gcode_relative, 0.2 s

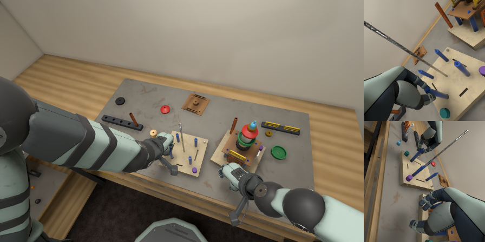R 390 -144 93, 0 0 -100, 71 71 0, 32, tips 13 17 105, 20 62 105, 5 62 105, -8 34 55. L 430 78 103, 0 0 -100, -100 0 0, 1, tips 13 -29 104, 13 -48 105, 5 -38 54, -8 -36 48. Base. Camera 219 -87 675, 50 23 -83, 32 -94 -7

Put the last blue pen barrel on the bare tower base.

T2 G91 G1 X-0.9 Y-0.9 Z-1.6 A0.0 B0.0 C0.0 S0.0
